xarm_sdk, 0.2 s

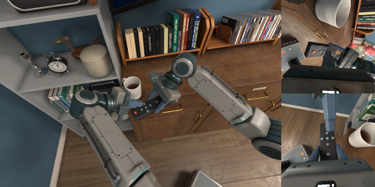R 634 -152 85, 26 46 -85, 89 -46 2, 52. L 671 -106 124, -35 -71 -62, 3 -67 74, 0. Camera 478 76 577, 39 -41 -83, -79 -61 -8
right.set_servo_cartesian([634.1, -152.5, 85.3, 178.8, -31.5, 63.0])
right.set_gripper_position(399)
left.set_servo_cartesian([671.1, -106.0, 123.9, 129.6, 15.0, -14.4])
left.set_gripper_position(0)

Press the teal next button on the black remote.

right.set_servo_cartesian([635.3, -147.6, 86.4, 178.8, -31.6, 63.1])
right.set_gripper_position(324)
left.set_servo_cartesian([670.4, -106.9, 123.0, 129.6, 14.9, -14.4])
